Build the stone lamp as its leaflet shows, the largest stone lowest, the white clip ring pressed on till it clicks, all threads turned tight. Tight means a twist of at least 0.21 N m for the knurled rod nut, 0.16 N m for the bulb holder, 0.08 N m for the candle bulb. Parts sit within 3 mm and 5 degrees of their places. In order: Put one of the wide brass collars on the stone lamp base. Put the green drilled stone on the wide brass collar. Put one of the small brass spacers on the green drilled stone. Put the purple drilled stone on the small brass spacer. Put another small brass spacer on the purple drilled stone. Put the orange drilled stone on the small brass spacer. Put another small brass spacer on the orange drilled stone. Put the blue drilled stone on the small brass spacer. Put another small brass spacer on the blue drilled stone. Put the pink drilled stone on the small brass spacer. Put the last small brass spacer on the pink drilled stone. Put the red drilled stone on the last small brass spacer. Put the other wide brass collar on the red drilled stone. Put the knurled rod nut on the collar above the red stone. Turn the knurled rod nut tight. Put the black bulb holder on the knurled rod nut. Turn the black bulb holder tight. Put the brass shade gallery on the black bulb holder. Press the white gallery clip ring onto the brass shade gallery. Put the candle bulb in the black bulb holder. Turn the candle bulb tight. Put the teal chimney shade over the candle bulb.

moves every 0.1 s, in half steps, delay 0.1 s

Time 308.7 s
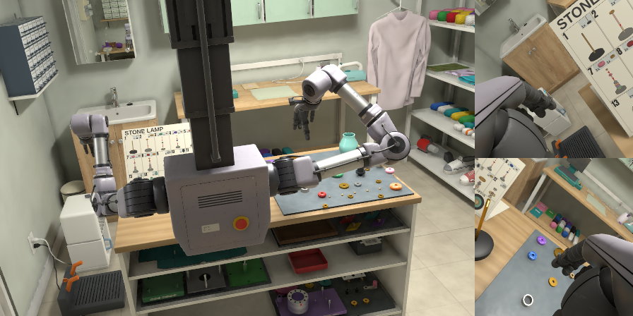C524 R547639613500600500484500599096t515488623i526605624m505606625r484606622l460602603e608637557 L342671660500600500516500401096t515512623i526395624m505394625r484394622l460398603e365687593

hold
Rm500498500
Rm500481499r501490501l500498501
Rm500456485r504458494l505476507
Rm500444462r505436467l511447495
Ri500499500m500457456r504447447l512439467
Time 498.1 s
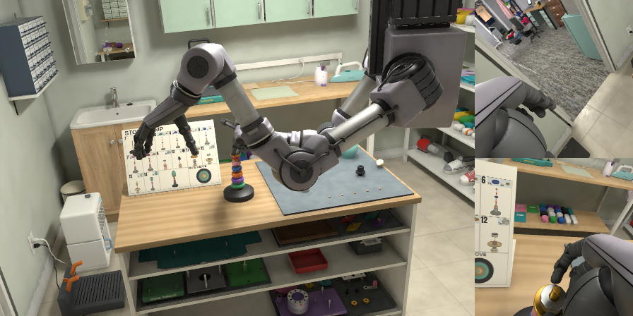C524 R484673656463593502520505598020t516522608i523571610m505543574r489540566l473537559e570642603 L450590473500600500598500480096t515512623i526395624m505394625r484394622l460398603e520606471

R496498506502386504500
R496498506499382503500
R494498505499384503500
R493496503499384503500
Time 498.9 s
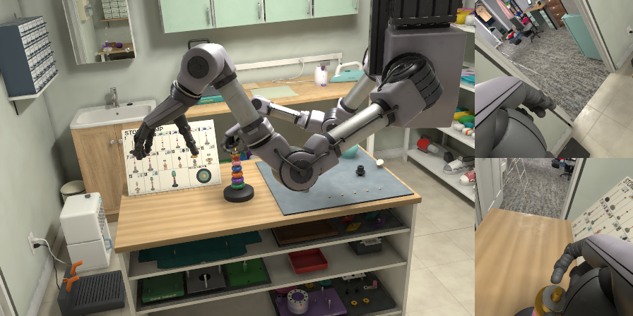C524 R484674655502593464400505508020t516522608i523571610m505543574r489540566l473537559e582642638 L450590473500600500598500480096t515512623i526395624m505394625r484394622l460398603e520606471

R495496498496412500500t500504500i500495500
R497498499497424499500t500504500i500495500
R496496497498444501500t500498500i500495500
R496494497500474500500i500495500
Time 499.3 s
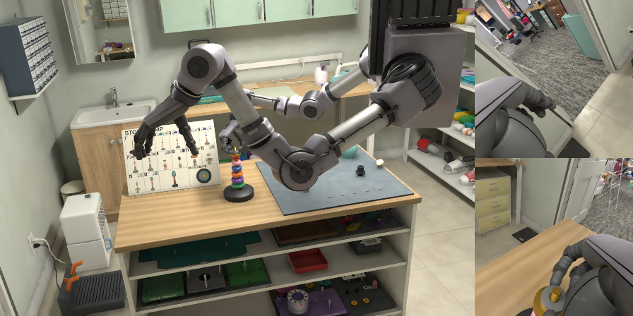C524 R484673656523593470415504448015t516525609i523565610m505543574r489540566l473537559e563625643 L450590473500600500598500480096t515512623i526395624m505394625r484394622l460398603e521606471

R502500499502508499500i500497500
R503500501500538500500t500504499i500497498m500500499
R506504504500568500500t501509498i500494496m500500497r500500497l500500498
R504502505500592500500t501512497i499491495
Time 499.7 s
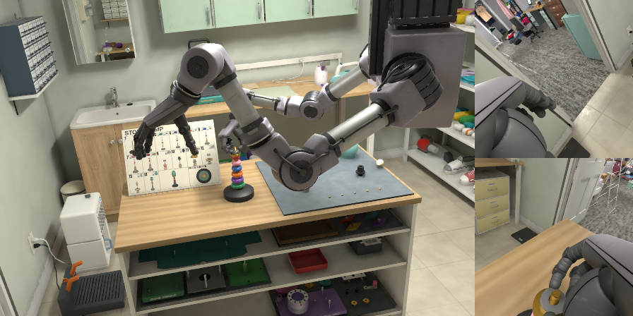C524 R483673655519593468409504459015t516523608i522563610m505543574r489540566l473537559e563625643 L450590473500600500598500480096t515512623i526395624m505394625r484394622l460398603e520606471

R506502504500606500500i499491495m500500497r500500497l500500497
R507502501498614501500t501511497i499489495m500500497r500500497
R506502499498618501500m500500497l500500498
R505502497499618503500m500500497r500500497l500500498
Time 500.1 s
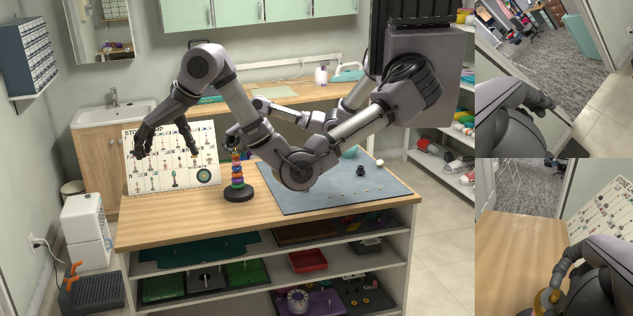C524 R483673656491593464406505535013t515526608i522563610m505543569r489540561l473537556e583643637 L450590473500600500598500480096t515512623i526395624m505394625r484394622l460398603e520606471

R505502497501614502500i499488494m500500497r500501497l500500498
R506504495500616500500
R506504495502618499500m500500497r500501498l500501498
R504504494502616499500
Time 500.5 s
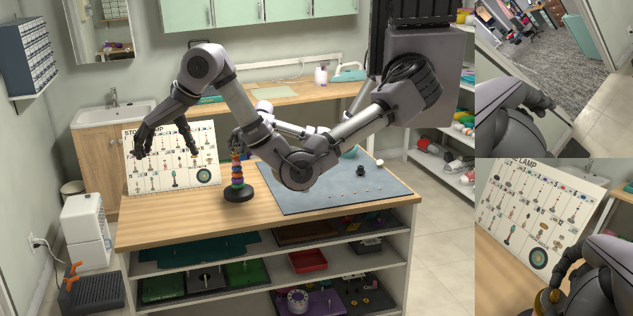C524 R484673656467592482463505593013t515526609i522563610m505543566r488541558l473537554e584649615 L450590473500600500598500480096t515512623i526395624m505394625r484394622l460398603e521606471

R503504492502616499500m500501498r500501498l500501498
R500504491502616499500
R500502491501616497500
R498502492499608498500m500501499r500501499l500501499
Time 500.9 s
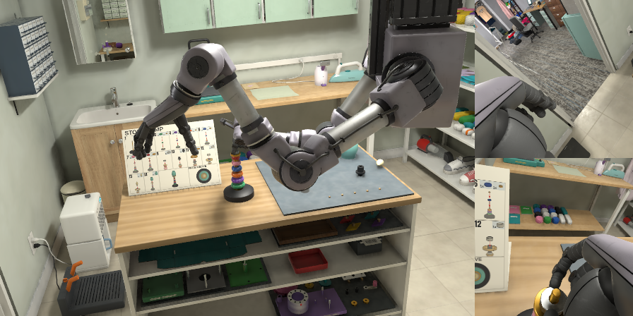C524 R484673656465593513545505589013t515526608i522563610m505544564r488542556l473538552e569642603 L450590473500600500598500480096t515512623i526395624m505394625r484394622l460398603e521606471

R498502492500600500500t501506498i499493497
R499502494500580500500t501501500i500499500m500499500r500500501l500500501
R499502494499556498500t500499500i500501500m500499501r500499501l500499501
R500502496499528498500
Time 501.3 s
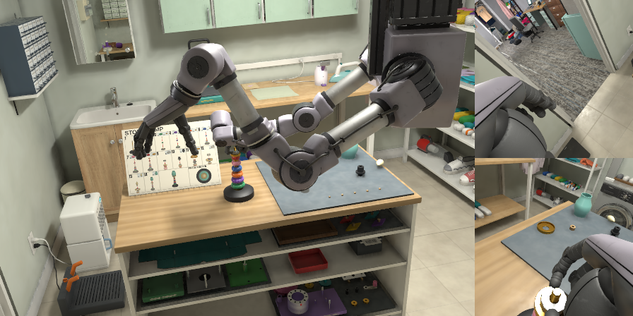C524 R484673656480592532590505543013t514526608i522564611m505544563r488542556l473539552e549623606 L450590473500600500598500480096t515512623i526395624m505394625r484394622l460398603e521606471

R501500497499510498500t500498500i500500499
Rt501498500i500500499
R500500500t501495500i501503499
Rt501495500i501506499m500500504r500499504l500499503
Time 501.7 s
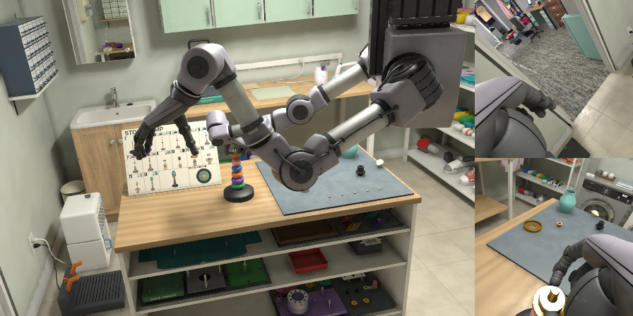C524 R484673656483593533593504535016t515524608i523566610m505544564r488542557l473538552e544616608 L450590473500600500598500480096t515512623i526395624m505394625r484394622l460398603e521606471

Rt501497500m500500506r500499505l500499505
R500500500500484500500t500501500i500503500m500499507r500499506
R501498502500458500500m500500506r500499505l500500504
R506500499500440500500t500502500i500499500m500500504r500499504l500500503
